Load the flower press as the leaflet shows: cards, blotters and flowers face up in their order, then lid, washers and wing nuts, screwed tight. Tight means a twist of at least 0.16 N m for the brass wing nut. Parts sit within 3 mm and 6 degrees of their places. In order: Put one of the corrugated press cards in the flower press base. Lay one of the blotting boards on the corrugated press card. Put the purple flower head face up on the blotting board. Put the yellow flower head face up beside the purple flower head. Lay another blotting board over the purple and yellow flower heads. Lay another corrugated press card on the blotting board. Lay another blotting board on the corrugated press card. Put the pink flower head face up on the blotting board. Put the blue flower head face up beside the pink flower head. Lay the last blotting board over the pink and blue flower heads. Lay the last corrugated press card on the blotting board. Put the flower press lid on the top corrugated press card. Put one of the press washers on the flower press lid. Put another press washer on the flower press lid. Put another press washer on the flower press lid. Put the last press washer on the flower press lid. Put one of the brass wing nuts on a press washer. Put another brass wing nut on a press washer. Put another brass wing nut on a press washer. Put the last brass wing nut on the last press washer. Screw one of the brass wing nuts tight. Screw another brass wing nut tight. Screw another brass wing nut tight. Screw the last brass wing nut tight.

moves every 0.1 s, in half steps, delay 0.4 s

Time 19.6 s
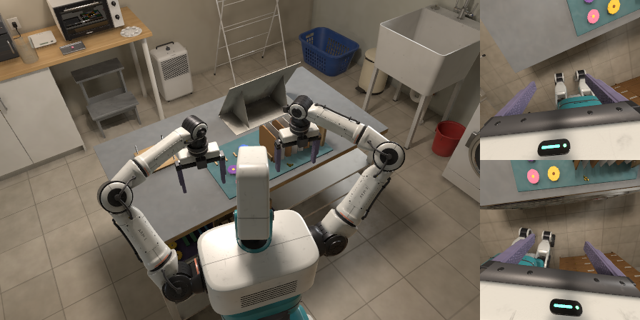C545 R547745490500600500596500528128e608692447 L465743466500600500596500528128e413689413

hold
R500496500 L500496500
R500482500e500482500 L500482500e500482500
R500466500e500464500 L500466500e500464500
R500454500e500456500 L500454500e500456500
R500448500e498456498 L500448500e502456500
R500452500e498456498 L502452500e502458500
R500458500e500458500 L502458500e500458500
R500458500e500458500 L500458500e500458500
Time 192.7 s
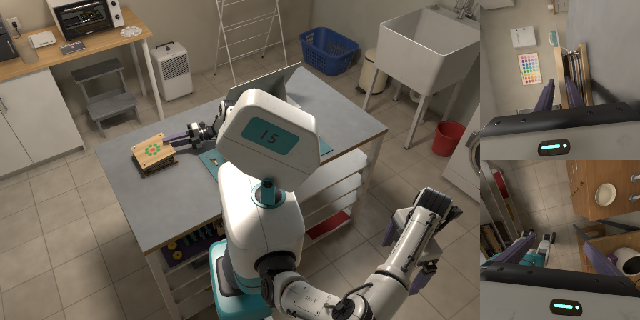C545 R601722374500600500518500402128e552669318 L402796579404505474504600502029e487732557

L528500518
L525496514
L521480512501500494500
L525468510505500486500
L557478513508500473500
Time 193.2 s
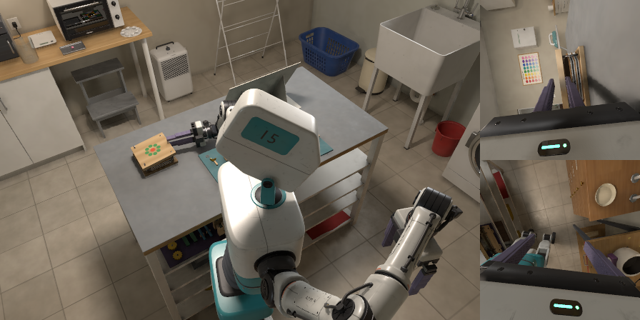C545 R601722374500600500518500402128e552669318 L408796582404505474504600502029e488732557

L594500520511500463500
L617512526510500459500
L625516527510498457500
L627516529512498457500
L629516529512498457500
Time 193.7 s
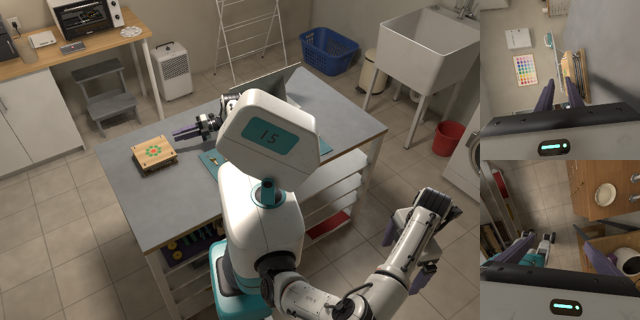C545 R601722373500600500518500402128e552669318 L417791586405516474515599506029e489721558

L631516527510498457500e485482491
L631516529510500457500
L631516531512500455500
L631514531512498455500
L633512530512498457500
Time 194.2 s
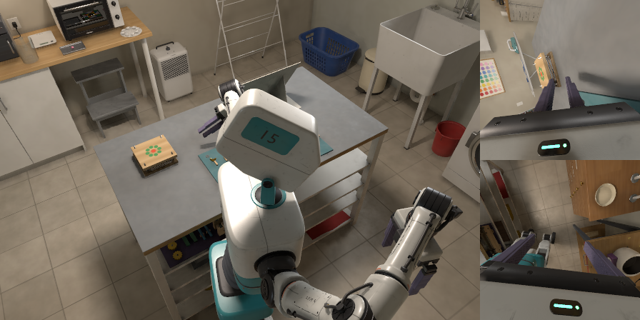C545 R601722373500600500518500402128e552669318 L450795593419554478552584516029e489707555

L633514528512500457500
L633512530512500455500
L635510530512500455500
L635510530512500455500
L629508529512500455500
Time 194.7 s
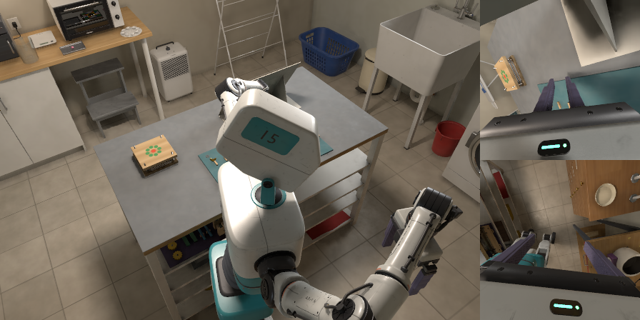C545 R601722373500600500518500402128e552669318 L486798602448584486580554524029e486707555

L596510522509500463500
L560512515508500473500
L529516507505500484500
L508516503
L500518500
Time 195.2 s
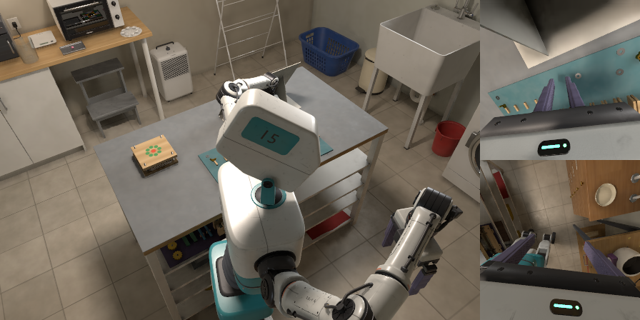C545 R601722374500600500518500402128e552669318 L522800610486599496595514528029e487712556

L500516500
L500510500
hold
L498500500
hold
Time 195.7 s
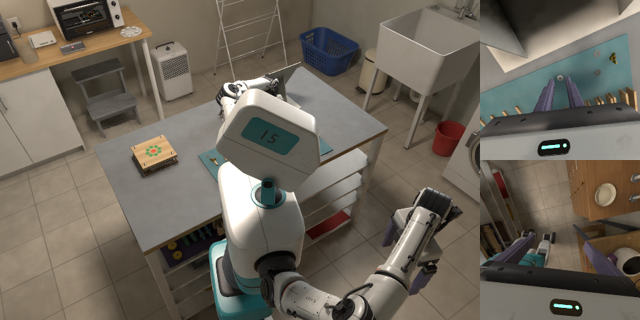C545 R601722374500600500518500402128e552669318 L530804612499600500596501528029e486713556

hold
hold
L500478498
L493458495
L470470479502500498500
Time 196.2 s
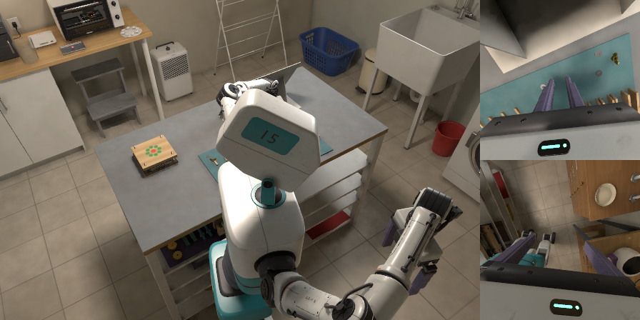C545 R601722374500600500518500402128e552669318 L530806612499600500596501528029e487714556

L449496464
L455510468
L474514480
L489516493
L498516500
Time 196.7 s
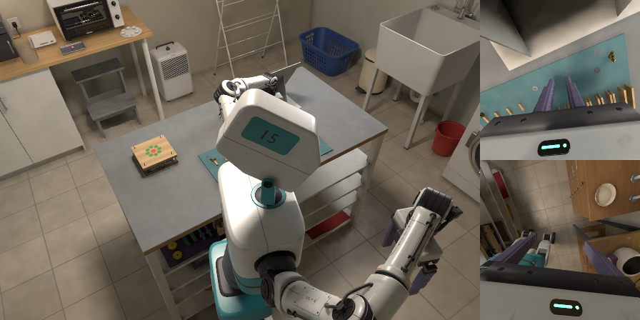C545 R601722374500600500518500402128e552669318 L528800610500600500596500528029e483707554

L500516500
L500514500
hold
hold
L500500500
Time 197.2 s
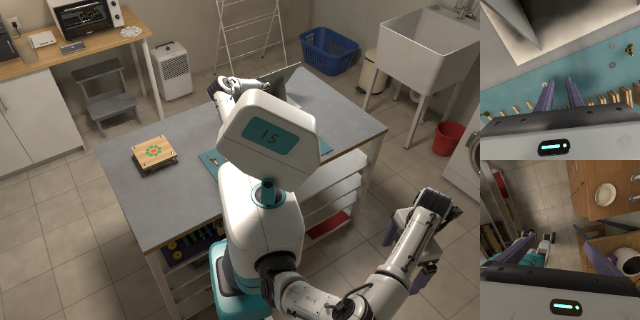C545 R601722374500600500518500402128e552669318 L521804605500600500596499528029e480702552

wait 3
L498478500
L492458495
L466470475
L444496459498502500500e461466471
L451510464
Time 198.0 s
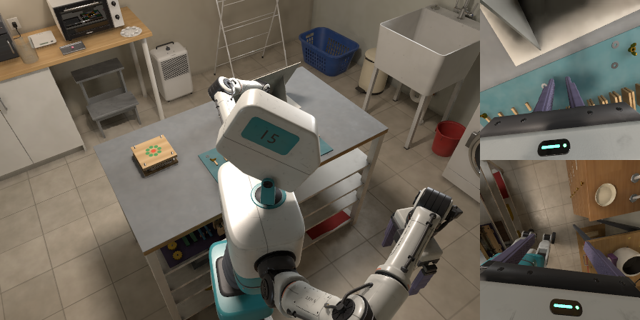C545 R601722374500600500518500402128e552669318 L521805605500600500596500528029e480703552

L470514481
L487516491
L498516498
L500516500
L498514500
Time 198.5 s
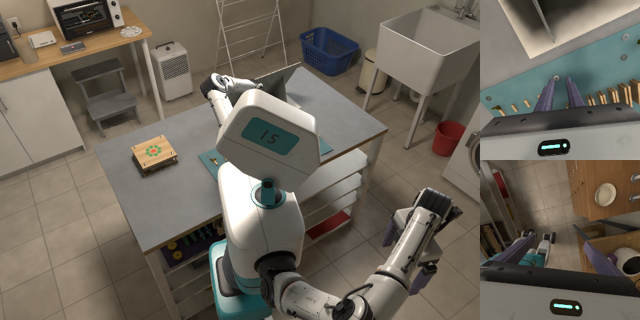C545 R601722373500600500518500402128e552669318 L512801599501600500596499528029e473696546

L500508500
hold
hold
L500500500
hold
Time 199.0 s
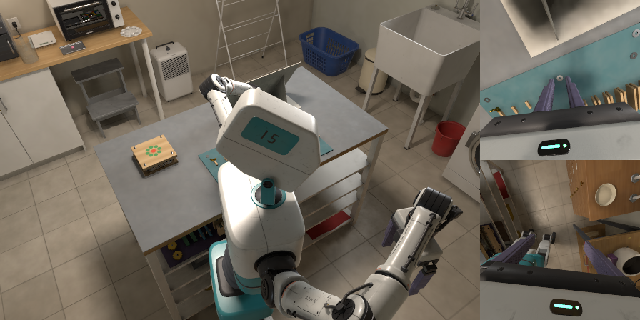C545 R601722374500600500518500402128e552669318 L510805598500600500596500528029e473697547

hold
L500516500
L500530500
L500530500
L498520500
L500512500502500500500
L500508500502500500485
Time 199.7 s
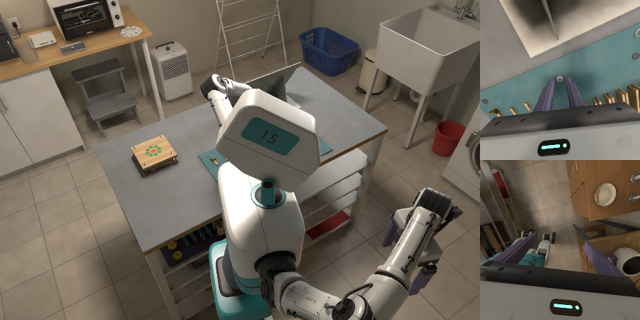C545 R601722373500600500518500402128e552669318 L510808598500600500596500528029e473697547

hold
hold
hold
L500498500
L500480500
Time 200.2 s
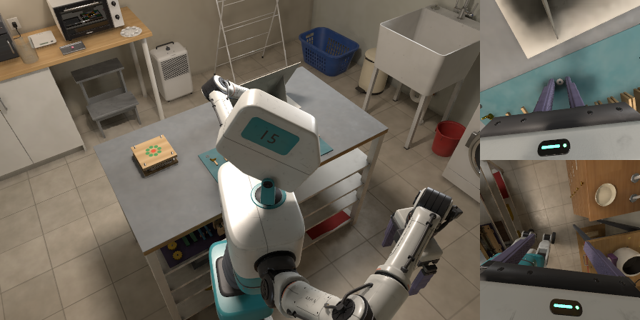C545 R601722373500600500518500402128e552669318 L510812598500600501596500528029e475699549

L500454498
L497426494
L494410482500498500500
L483420447498496500500
L470440414498492500500
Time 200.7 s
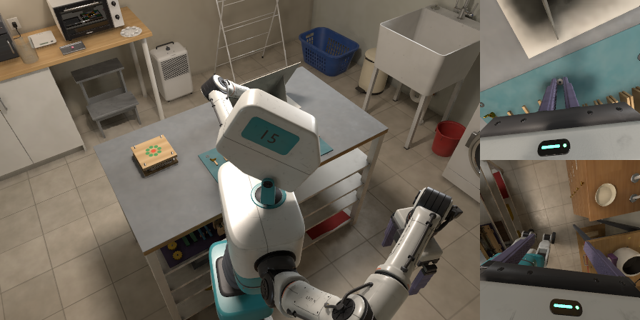C545 R601722374500600500518500402128e552669318 L510809598500600500596500528016e474699548

L465454399500492500500
L467462404500492500500
L478486436498494500500
L491508469
L497514490
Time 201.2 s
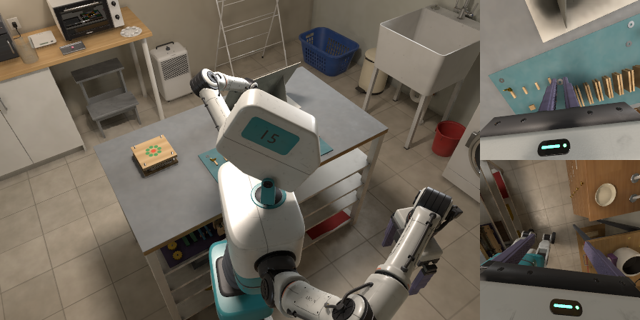C545 R601722374500600500518500402128e552669318 L506789584500600501595500531016e467684536

hold
L500500500498500500500
hold
L500500500
hold
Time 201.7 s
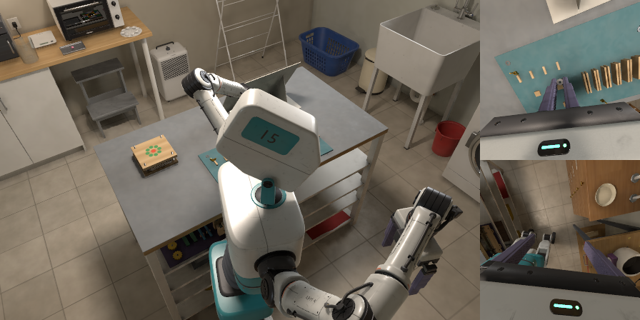C545 R601722374500600500518500402128e552669318 L502787572500600501594500534016e462676525

hold
hold
L500502500
hold
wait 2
B501500505
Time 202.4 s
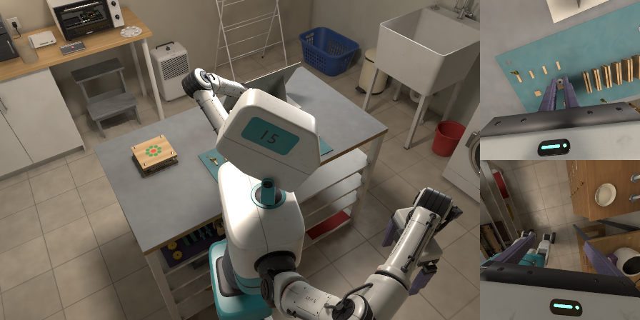C545 R601722374500600500518500402128e552669318 L502787572500600500594500534016e462677525

B505500518
L498500502 B509500536
R502500504 B513501551
L498502500 B515501558
L498502500500498500500 B515501556
B512500547
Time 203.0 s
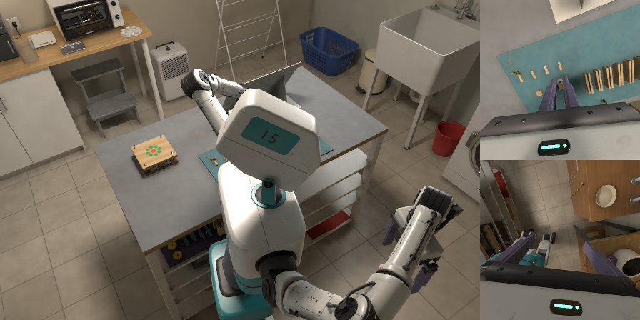C545 R602722376500600500520500402128e555669319 L499787572500600500593500537016e460677525

B508500533
L500498500 B503500515
R500500496 L502498500500502500500 B492500506
B476500509
B461500518
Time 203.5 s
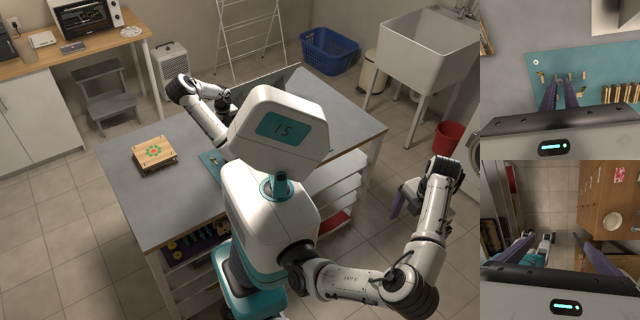C545 R616722399500600500539500408128e581669334 L476788571500600500584500555016e447677517

B451499524
R494498501 B447499526
B449499524
B457499521
B470499515
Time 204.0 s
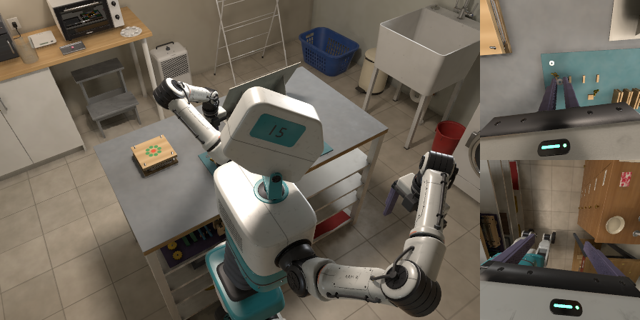C545 R611723401499600500544500410128e578669335 L461787566500600500581500559016e435677510

B486500507
hold
hold
hold
hold
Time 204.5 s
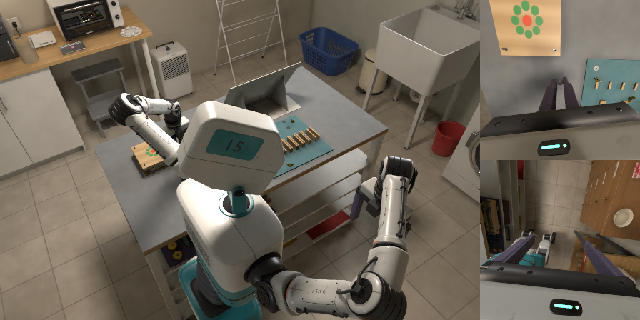C545 R588722398500600500551500414128e563669329 L426787550501600500576499565016e405677492

hold
hold
L498478502500492500500
L488460505500484500500
L457470516500468500500
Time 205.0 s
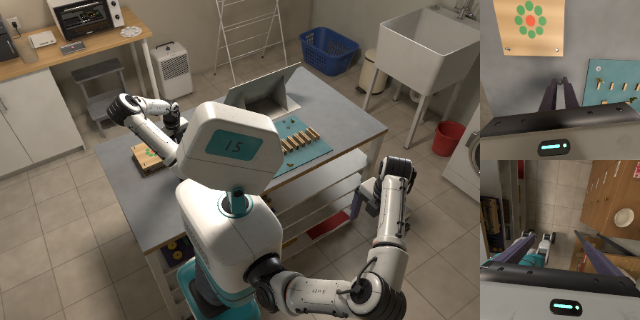C545 R589722398500600500551500414128e563669329 L426787550500600500576500565016e405677492

L428492530500454500500
L405506543500444500500
L394510548500438500500
L388510548500434500500
L388510548500434502500
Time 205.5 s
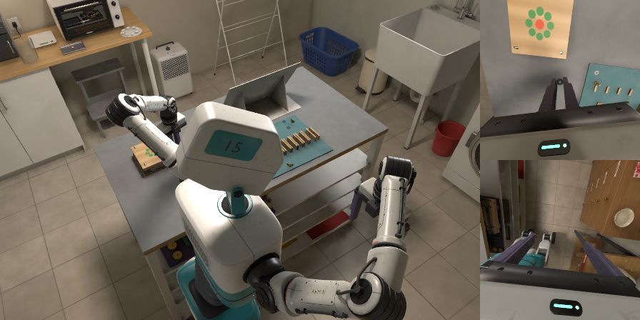C545 R589722398500600500551500414128e563669329 L422782551500600500566500575016e405675489

L388510548500434502500
L388510548500436502500
L394510548500438502500
L403510543500442502500
L427510533502452504500
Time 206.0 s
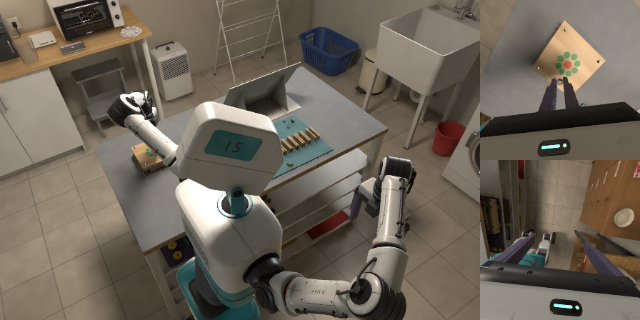C545 R589722398500600500551500414128e563669329 L394784563501600499514500599016e403683497

L454510522502466504500
L477512510500480502500
L492516503500492502500
L498518500
L500516500
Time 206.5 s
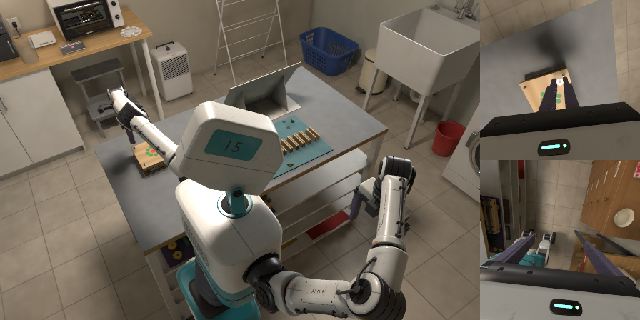C545 R589722399500600500551500414128e563669329 L367787574501600499460501592016e402700511

L500516500
L500514500
L500508500
hold
L500500502
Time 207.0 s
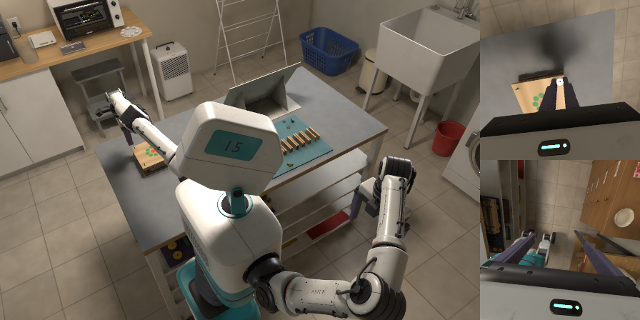C545 R589722398500600500551500414128e563669329 L364790576500600500452500588016e402704514

hold
hold
hold
L500500498
hold
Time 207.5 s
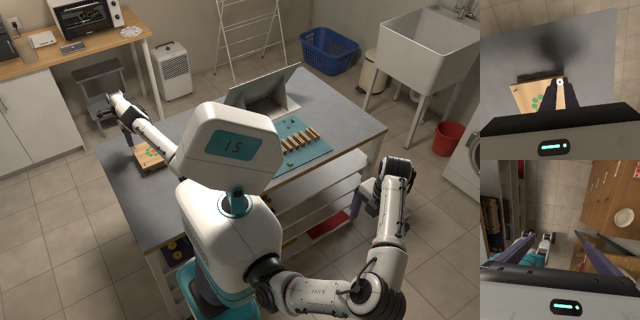C545 R589722398500600500551500414128e563669329 L364792576500600500452500588016e402705514

L504502502
L508504503
L510506501
L510506501
L508506501
L508506501
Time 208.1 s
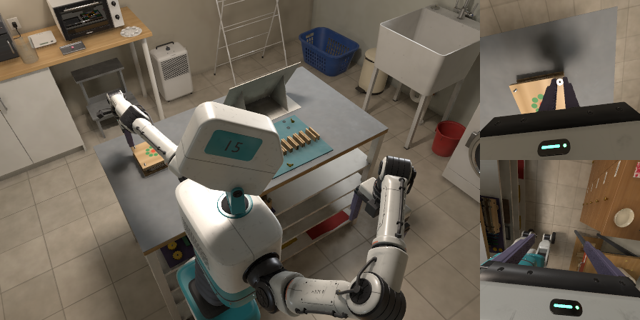C545 R589722398500600500551500414128e563669329 L365793576500600500452500588016e402705514

L506508501
L502510502
L500510500
L500510500
L500512500
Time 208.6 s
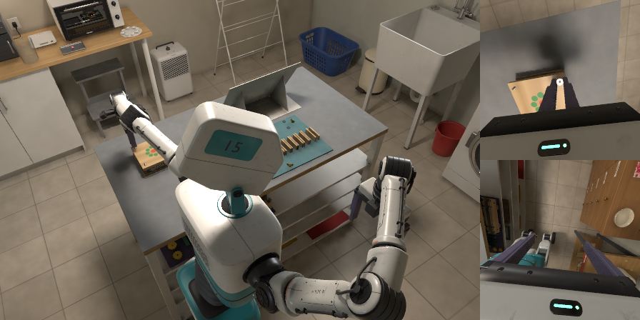C545 R589722399500600500551500414128e563669329 L367794576500600500452500588016e403704514

L500512500
L500510500
L500508500500500500512
L500506500
hold
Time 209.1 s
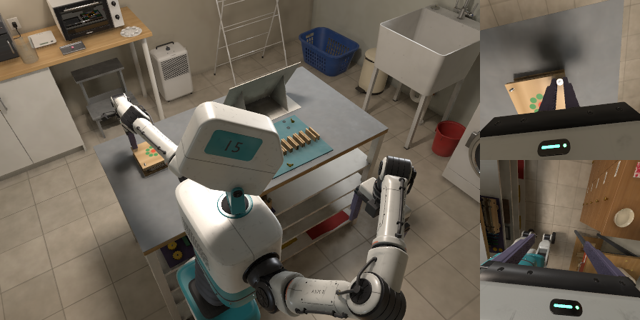C545 R589722398500600500551500414128e563669329 L368798576500600500452500588016e403706514

hold
hold
hold
hold
hold
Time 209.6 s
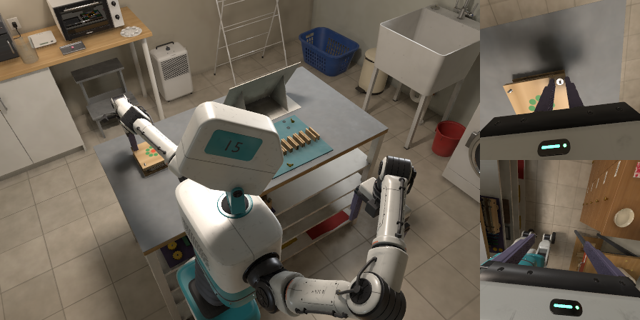C545 R589722399500600500551500414128e563669329 L367799576500600500452500588028e403707515

hold
hold
L500500502
hold
L502500500
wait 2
L500476500
L504454500
L528454498500502500500
